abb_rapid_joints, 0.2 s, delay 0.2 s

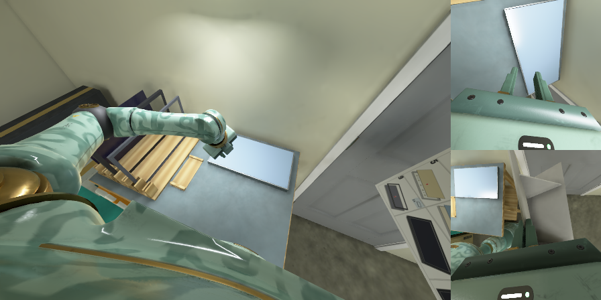R joints 50 114 -39 118 -87 81 -26, 324 -463 457, 39 19 -90, 26 -96 -9, 3. L joints 63 46 -82 119 74 -90 -15, 434 162 212, 39 -10 -91, 81 -43 39, 34. Torso joints 559. Base. Head 22 51. Camera 88 28 679, 58 24 -78, 37 -93 0
T_ROB_R: MoveAbsJ [49.5,114.5,-38.9,118.3,-86.7,80.7,-26.1], vmax, fine, tool0;
T_ROB_R: g_MoveTo 2.8;
T_ROB_L: MoveAbsJ [63.4,46.4,-82.5,119.0,73.7,-90.4,-15.0], vmax, fine, tool0;
T_ROB_L: g_MoveTo 34.1;
Set_torso [559.1];
Set_base [0.0,0.0,0.0];
Set_head [22.0,51.1];

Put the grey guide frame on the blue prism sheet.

T_ROB_R: MoveAbsJ [49.5,114.5,-38.7,118.4,-86.7,80.8,-26.0], vmax, fine, tool0;
T_ROB_R: g_MoveTo 0.2;
T_ROB_L: MoveAbsJ [70.3,59.8,-78.3,119.5,92.5,-88.9,-46.2], vmax, fine, tool0;
Set_base [0.1,-0.1,0.0];
